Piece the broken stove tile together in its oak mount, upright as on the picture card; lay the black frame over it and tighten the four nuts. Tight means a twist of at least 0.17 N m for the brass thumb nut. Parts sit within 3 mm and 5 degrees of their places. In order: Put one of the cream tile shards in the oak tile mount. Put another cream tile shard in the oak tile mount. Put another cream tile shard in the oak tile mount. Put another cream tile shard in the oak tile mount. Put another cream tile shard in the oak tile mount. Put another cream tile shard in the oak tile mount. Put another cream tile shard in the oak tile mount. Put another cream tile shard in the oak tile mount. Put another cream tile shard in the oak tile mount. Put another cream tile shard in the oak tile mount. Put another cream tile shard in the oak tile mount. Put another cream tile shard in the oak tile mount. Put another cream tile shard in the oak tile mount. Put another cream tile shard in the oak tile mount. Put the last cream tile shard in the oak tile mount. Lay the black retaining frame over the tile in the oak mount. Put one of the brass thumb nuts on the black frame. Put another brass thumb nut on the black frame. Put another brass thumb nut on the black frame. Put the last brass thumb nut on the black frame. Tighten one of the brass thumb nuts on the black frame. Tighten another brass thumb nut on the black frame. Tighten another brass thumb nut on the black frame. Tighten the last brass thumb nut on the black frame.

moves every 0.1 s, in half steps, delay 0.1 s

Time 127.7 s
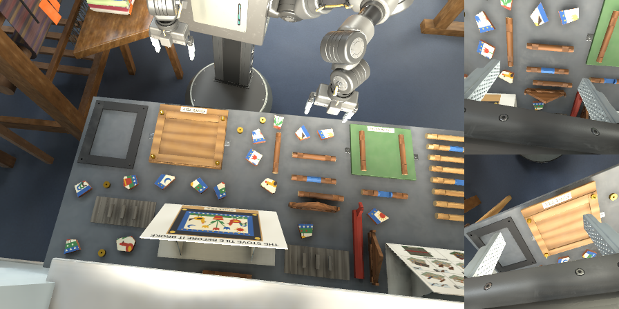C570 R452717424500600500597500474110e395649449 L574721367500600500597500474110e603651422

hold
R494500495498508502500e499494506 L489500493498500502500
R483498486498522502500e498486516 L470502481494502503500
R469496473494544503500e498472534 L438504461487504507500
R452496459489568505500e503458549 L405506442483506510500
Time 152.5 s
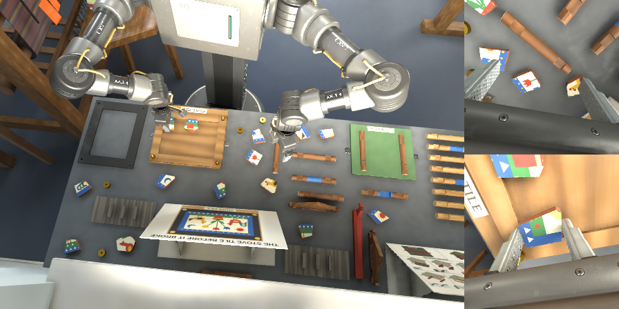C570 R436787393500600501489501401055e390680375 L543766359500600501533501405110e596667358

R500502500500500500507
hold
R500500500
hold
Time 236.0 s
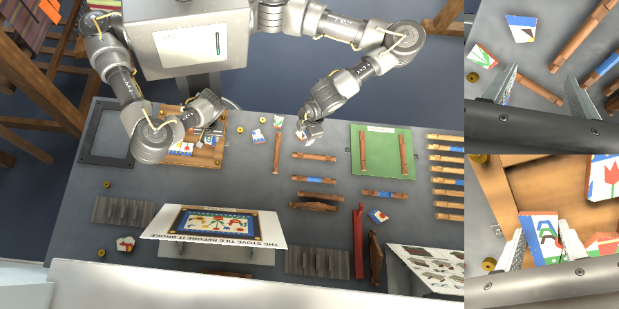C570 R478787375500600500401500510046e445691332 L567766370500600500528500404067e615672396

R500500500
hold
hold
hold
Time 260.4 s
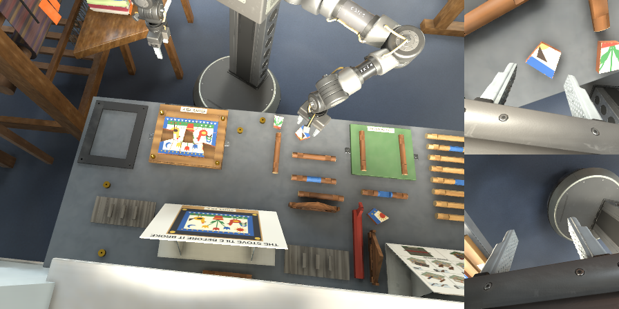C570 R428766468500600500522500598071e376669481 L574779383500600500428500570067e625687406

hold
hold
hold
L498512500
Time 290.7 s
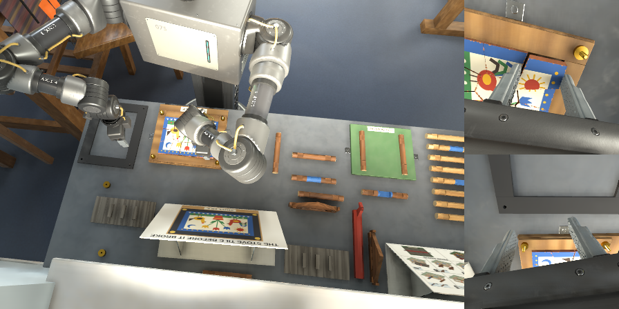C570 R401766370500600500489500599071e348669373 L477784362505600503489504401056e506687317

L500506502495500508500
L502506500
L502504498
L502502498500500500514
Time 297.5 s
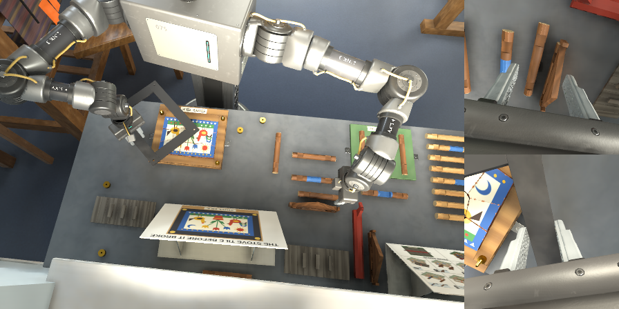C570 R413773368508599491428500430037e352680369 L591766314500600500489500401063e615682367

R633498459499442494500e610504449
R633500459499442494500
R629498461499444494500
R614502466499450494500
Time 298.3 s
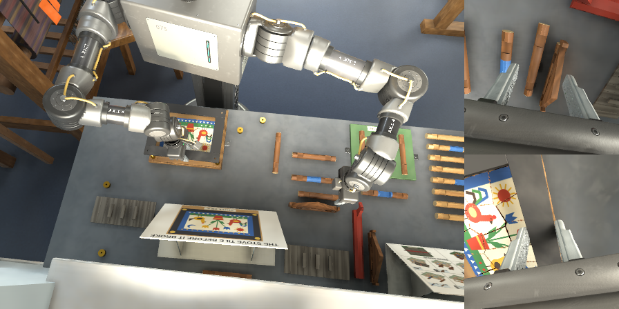C570 R459775354517598498489500401037e390684354 L591766314500600500489500401063e615682367

R500508500
hold
hold
hold
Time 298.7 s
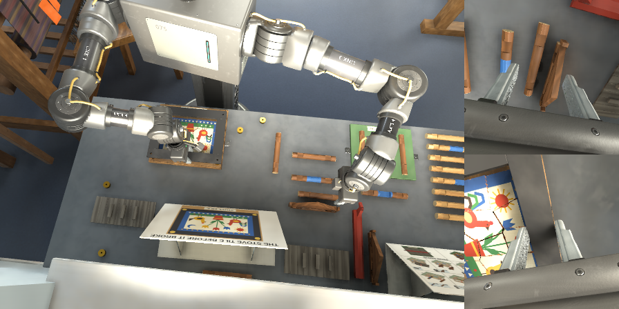C570 R460778353518598498490499401037e391686353 L591766314500600500489500401063e615682367

R498500502
R498504502
R498508502
R498508500
R498508500
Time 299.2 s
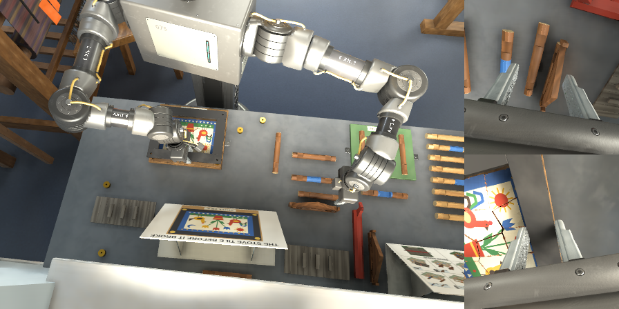C570 R459779353518598498490500401037e391687353 L591766314500600500489500401063e615682367

R498508500
R500510502
R500510500
R500510500
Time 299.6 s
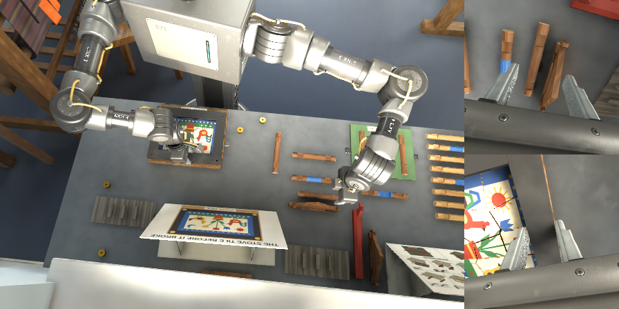C570 R459781353518598498490500401037e391689354 L591766314500600500489500401063e615682367

R500512500
R500512502
R500510502
R500508500
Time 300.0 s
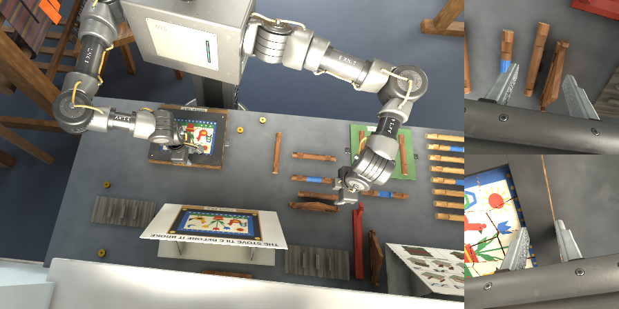C570 R459783353518598498490500401037e391691354 L591766314500600500489500401063e615682367

R500508500
R500506500500500500514
R500504500500500500512
hold
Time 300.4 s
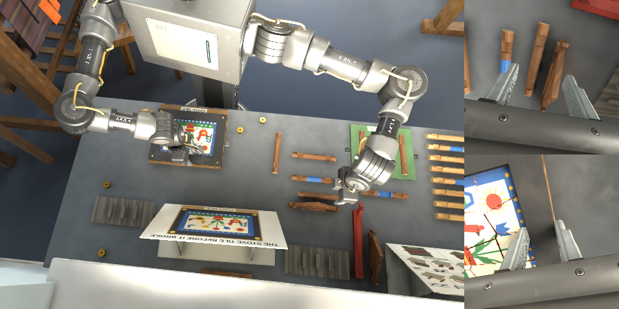C570 R459785353518598498490500401037e391692354 L591766314500600500489500401063e615682367

hold
hold
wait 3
R494478501
R480458498500500500489
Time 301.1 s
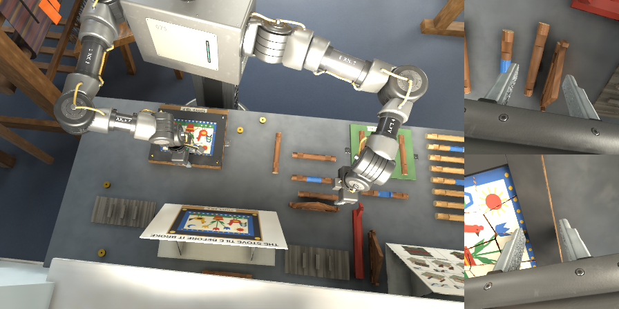C570 R459785353518598498490500401049e391692354 L591766314500600500489500401063e615682367

R443452486500500502500
R406460476501498506500
R377476465501496508500e407458525
R363490460501496508500e406466531 Le500500502
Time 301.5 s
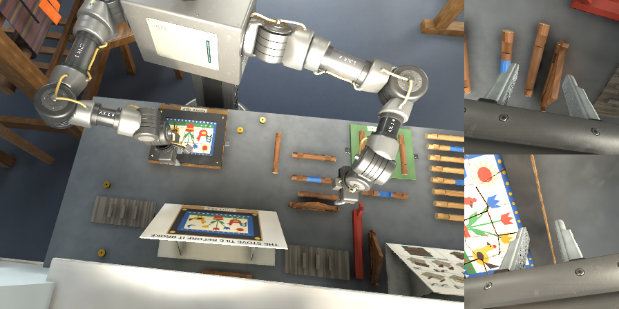C570 R446776350515599498491499400038e382685355 L591766314500600500489500401063e615682367

R358498457501496510500
R358498455501496510500
R358502457501496510500
R358500455501496510500
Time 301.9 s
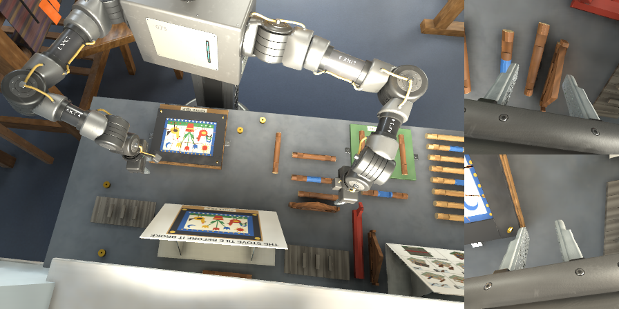C570 R418775342509600499493500400038e364679362 L591766315500600500489500401063e615682367

R356500457501496510500
R362500458501496510500
R377506463501498508500
R397514469499498508500
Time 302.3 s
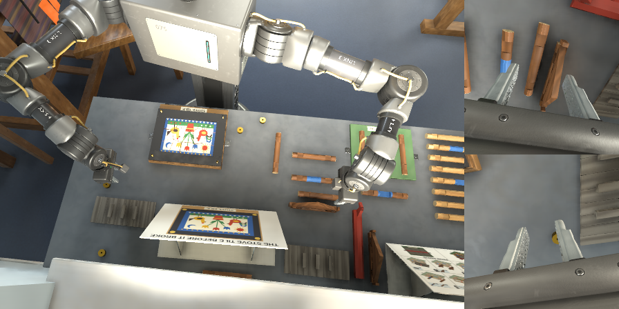C570 R390776333503600500496500400038e351677370 L591766314500600500489500401063e615682367

R438524479
R473532491
R496524498
R500510500
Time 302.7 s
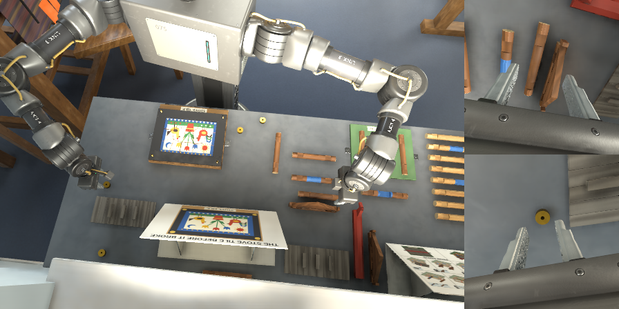C570 R379781330500600500497500400038e347679372 L591766314500600500489500401063e615682367

hold
hold
R500512500
R500526498e509510493
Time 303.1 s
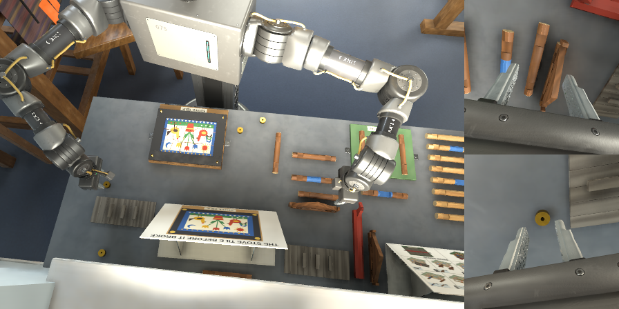C570 R379781330500600500497500400038e348680372 L591766314500600500489500401063e615682367

R500544498e509524491
R498548498
R500546502
R500530500500500500500
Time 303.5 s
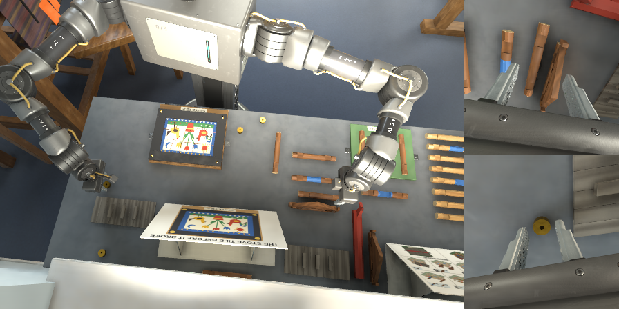C570 R379790330500600500497500400038e349684371 L591766314500600500489500401063e615682367

R500516500
hold
hold
R500500502500500500476
hold
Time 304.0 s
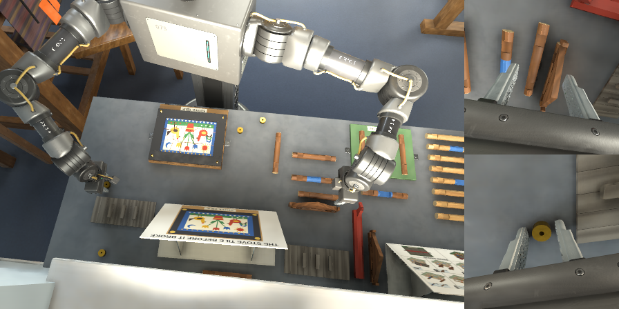C570 R379793330500600500497500400038e350687370 L591766314500600500489500401063e615682367

hold
hold
hold
hold
R500478500
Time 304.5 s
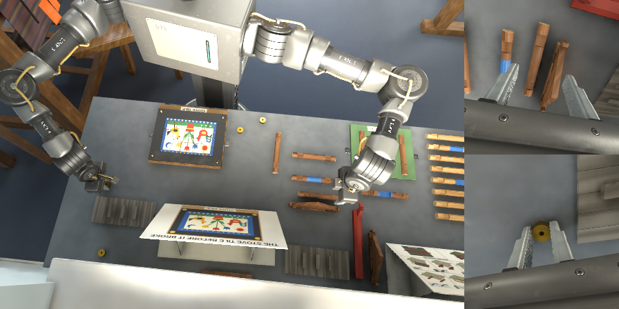C570 R379793330500600500497500400024e350687370 L591766314500600500489500401063e615682367

R504452502
R519418510
R543406529
R577426550
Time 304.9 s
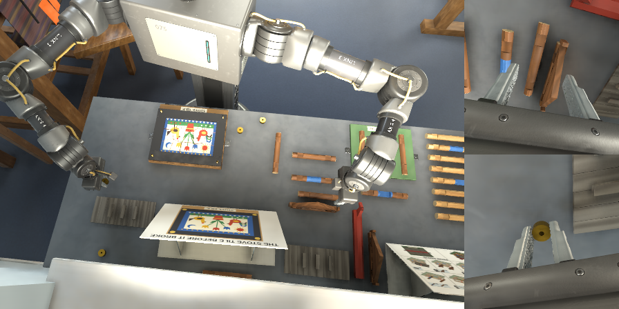C570 R381782331500600499497499400024e349681371 L591766314500600500489500401063e615682367

R605460569
R621488579
R623496579e564498460
R611500572
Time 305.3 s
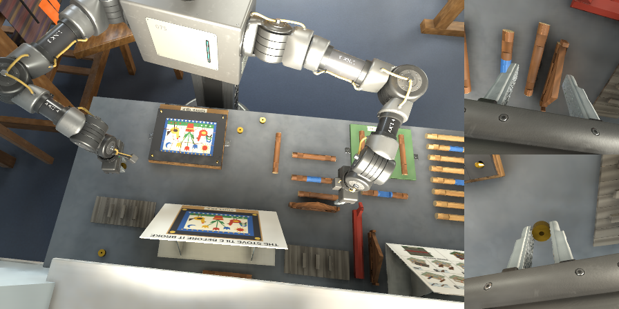C570 R402774344500600499497499400024e353675369 L591766314500600500489500401063e615682367

R596498562
R572498546
R547500533
R524500517
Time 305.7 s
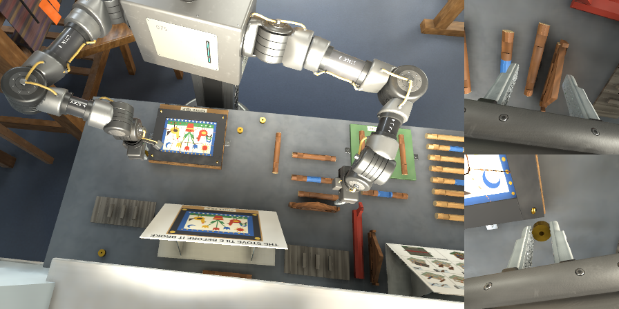C570 R419774355500600500497500400024e365676362 L591766314500600500489500401063e615682367

hold
hold
hold
R500502500
R502506500
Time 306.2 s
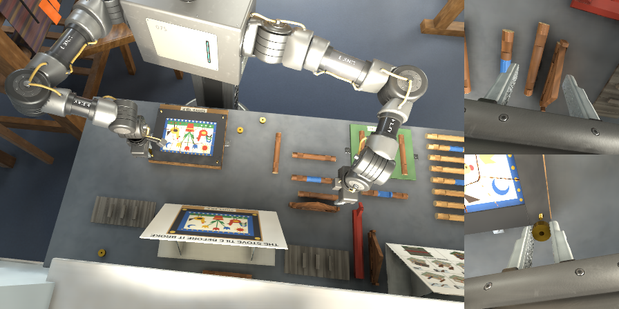C570 R421774357500600500497500400024e368676360 L591766314500600500489500401063e615682367

R504510500
R504512500
R502512500
R502512500
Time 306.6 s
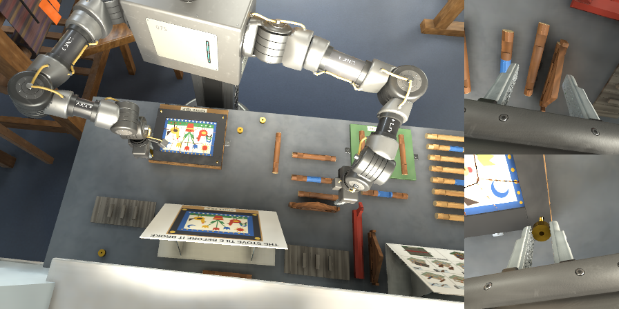C570 R422776357500600500497500400024e369678360 L591766314500600500489500401063e615682367

R502512500
R500512500
R500512500
R498512500
